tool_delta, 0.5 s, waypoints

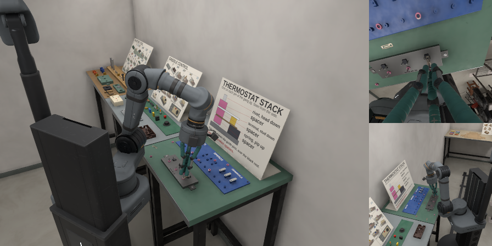R -9 662 822, -21 97 -12, 83 11 -55, 9. Base. Camera 713, -1 48 88, 100 1 0

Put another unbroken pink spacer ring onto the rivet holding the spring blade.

R504499504501500498491 B500500500
